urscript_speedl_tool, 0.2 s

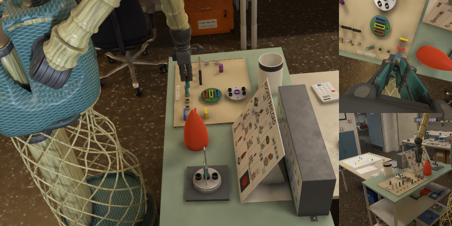R -72 1114 1467, 0 100 0, -6 0 -100, 14. Base. Camera 1349, -9 67 74, 99 13 0

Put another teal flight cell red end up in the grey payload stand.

speedl(in_tool([0.050, 0.209, -0.099, 0.00, 0.00, 0.00]), a=5)
rq_move(255)
set_base([0.000, 0.000, 0.00])
